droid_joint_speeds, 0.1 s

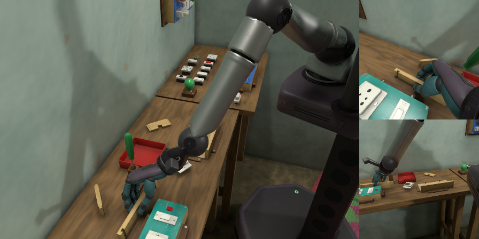R joints -74 64 2 77 57 -19 -9, 274 675 33, -14 45 -88, 88 47 10, 9, tips 15 35 125, 21 60 125, 4 57 126, -13 54 122, -28 56 109. Torso joints 703. Camera -138 954 682, 54 -60 -60, -75 -66 -2

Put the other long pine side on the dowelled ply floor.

[0.00, -0.02, 0.01, 0.02, -0.01, -0.01, 0.00, 1.00, 0.008, 0.043, -0.024, -0.004, -0.028, -0.012, 0.000, -0.017, -0.008, 0.000, 0.000, 0.000, 0.000, 0.000, 0.000, 0.000]
